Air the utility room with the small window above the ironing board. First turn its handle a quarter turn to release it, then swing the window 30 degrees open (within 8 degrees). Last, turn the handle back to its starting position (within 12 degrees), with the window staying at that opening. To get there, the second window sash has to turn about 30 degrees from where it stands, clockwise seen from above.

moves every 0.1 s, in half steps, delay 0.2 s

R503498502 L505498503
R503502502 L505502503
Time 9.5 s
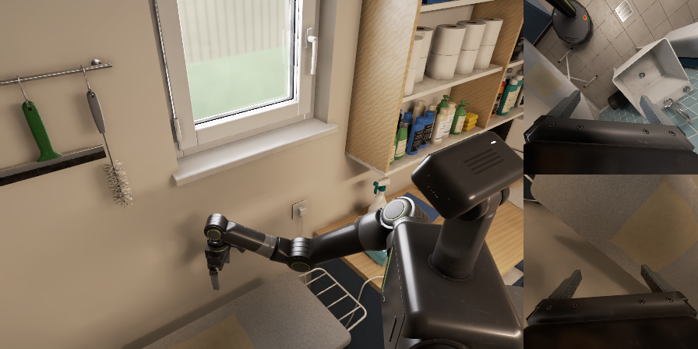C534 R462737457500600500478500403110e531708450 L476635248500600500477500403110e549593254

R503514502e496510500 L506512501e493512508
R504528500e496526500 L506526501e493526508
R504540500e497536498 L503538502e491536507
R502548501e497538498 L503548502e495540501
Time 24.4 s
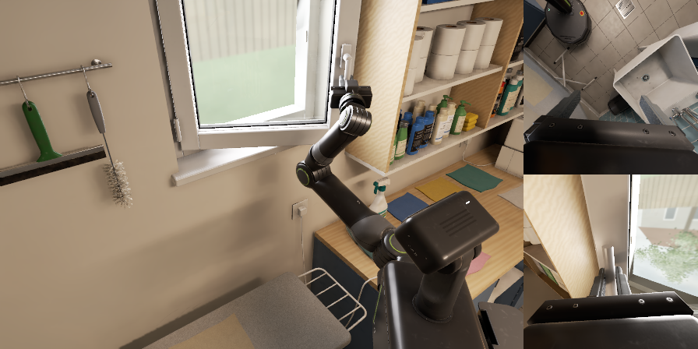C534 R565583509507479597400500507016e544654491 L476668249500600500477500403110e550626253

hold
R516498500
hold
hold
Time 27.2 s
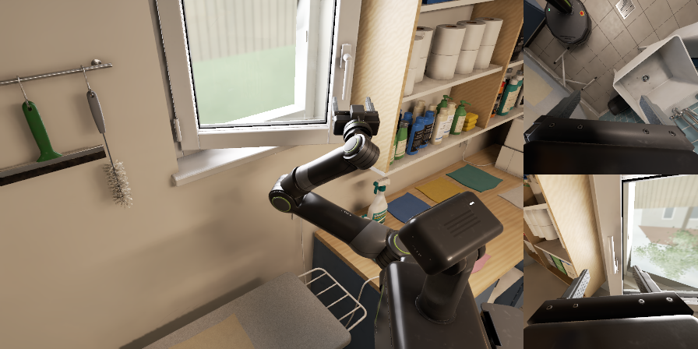C534 R563589480509478597400500509079e519652458 L477668249500600500477500403110e549625254

hold
hold
hold
hold
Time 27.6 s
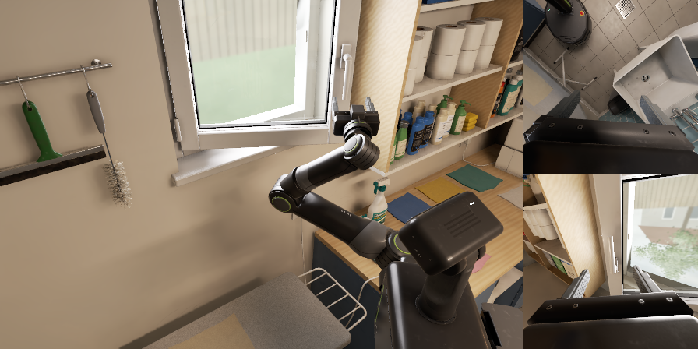C534 R563589480509478597400500509079e519652458 L477668248500600500477500403110e549625254

hold
hold
hold
hold
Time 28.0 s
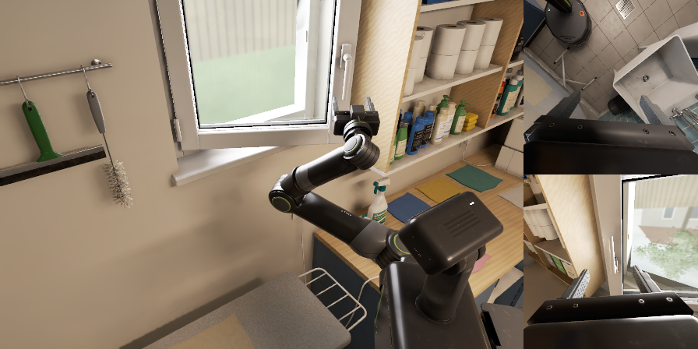C534 R563589480509478597400500509079e519652458 L477668249500600500477500403110e549625254

done
